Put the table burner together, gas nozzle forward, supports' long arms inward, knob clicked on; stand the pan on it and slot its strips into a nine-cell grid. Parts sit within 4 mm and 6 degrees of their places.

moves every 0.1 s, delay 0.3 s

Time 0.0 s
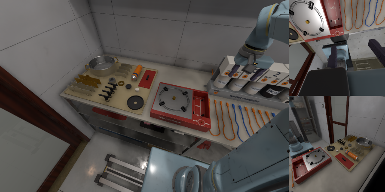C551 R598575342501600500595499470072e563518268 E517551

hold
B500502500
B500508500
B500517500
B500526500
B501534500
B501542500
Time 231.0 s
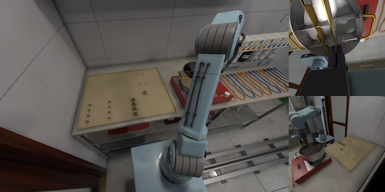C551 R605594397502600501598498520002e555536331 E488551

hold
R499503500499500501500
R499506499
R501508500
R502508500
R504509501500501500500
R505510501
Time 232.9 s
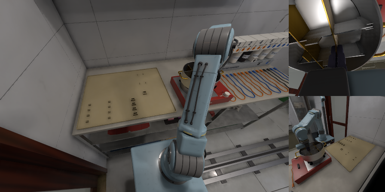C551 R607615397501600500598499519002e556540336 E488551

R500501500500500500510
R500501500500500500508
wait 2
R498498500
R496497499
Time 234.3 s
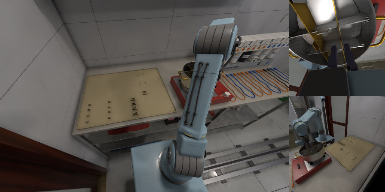C551 R603603396501600500598499519023e554536332 E488551

R448497483499500501500e476485473
R447498484
R446499484
R447499483
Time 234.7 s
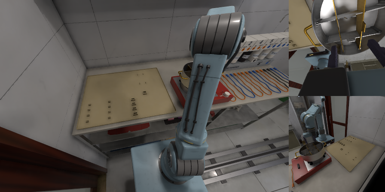C551 R584595390501600500598499519072e544527320 E488551

R447499483
R447498484
R448498484
R447499484
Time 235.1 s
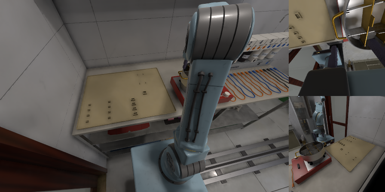C551 R560595383500600500598500519072e536522308 E488551

R448499484
R449498484
R457499487
R470499491
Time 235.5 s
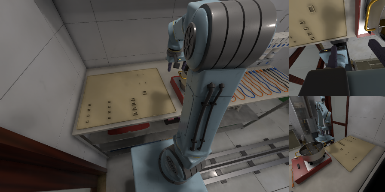C551 R537594376500600500598500519072e533519298 E488551

R484500495
R494500498
hold
hold
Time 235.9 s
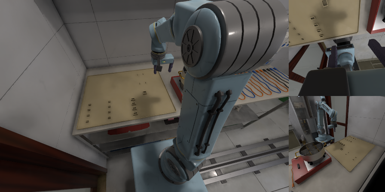C551 R518593371500600500598500519072e531518293 E488551

hold
hold
hold
hold
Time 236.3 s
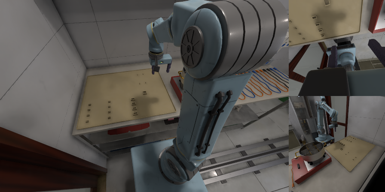C551 R517593370500600500598500519072e531518293 E488551

hold
hold
hold
hold
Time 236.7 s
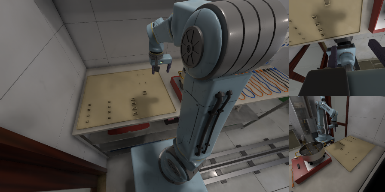C551 R517593370500600500598500519072e531518293 E488551

hold
hold
hold
hold
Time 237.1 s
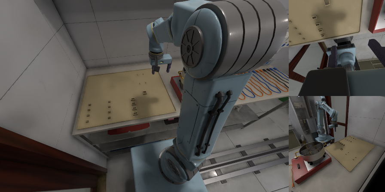C551 R517593370500600500598500519072e531518293 E488551

done
